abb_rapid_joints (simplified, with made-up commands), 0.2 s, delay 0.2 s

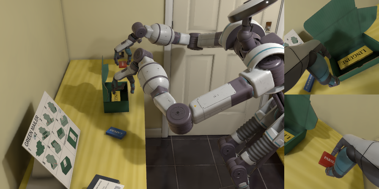R joints 63 61 -19 99 56 -74 18, 768 -499 923, 1 1 -100, 100 0 1, 31, tips 21 22 153, 22 91 155, 9 56 78. L joints 97 16 -67 100 34 -97 68, 772 -107 932, 0 0 -100, -100 -1 0, 56, tips 21 -6 154, 22 -110 155, 8 -54 93. Torso joints 392. Base. Camera 765 1513 1902, -5 -85 -52, -100 7 -1
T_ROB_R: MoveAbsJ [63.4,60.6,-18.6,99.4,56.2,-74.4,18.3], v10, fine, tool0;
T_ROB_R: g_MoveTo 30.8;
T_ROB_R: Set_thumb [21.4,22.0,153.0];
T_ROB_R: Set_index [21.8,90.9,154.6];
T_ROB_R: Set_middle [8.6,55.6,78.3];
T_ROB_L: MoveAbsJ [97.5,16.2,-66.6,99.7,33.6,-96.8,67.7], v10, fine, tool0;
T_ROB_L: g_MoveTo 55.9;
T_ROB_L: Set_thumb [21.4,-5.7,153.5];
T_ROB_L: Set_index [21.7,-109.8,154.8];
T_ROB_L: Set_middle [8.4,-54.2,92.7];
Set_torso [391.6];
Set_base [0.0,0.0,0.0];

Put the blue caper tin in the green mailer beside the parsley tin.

T_ROB_R: MoveAbsJ [65.6,56.9,-21.7,104.0,51.5,-78.2,24.2], v200, fine, tool0;
T_ROB_R: g_MoveTo 15.5;
T_ROB_R: Set_thumb [22.7,37.1,150.9];
T_ROB_R: Set_index [23.6,76.4,152.0];
T_ROB_R: Set_middle [8.6,55.6,78.2];
T_ROB_L: MoveAbsJ [94.5,27.9,-63.6,108.1,36.1,-95.1,64.9], v300, fine, tool0;
T_ROB_L: g_MoveTo 56.4;
T_ROB_L: Set_thumb [21.4,-5.3,153.5];
T_ROB_L: Set_index [21.7,-110.1,154.8];
T_ROB_L: Set_middle [8.4,-54.9,92.6];
Set_base [0.1,0.0,0.0];
